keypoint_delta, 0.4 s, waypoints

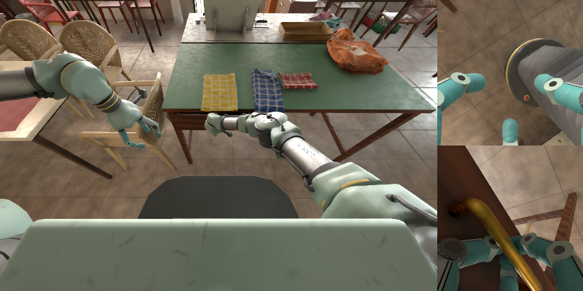R -17 703 553, 0 85 53, -87 27 -42, 0, tips 0 -9 143, 3 2 141, -4 0 141. L -252 429 305, 26 96 0, 96 -26 -1, 60, tips 0 38 147, 33 -19 147, -33 -19 147. Base. Head 0 58. Camera 1389, 0 85 52, 100 0 0

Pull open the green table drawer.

R496499482525495508479509486t500523485i475486476m525488478 L500500499504499501496501501t500500500i500500500m500500500 B500500500 E499499
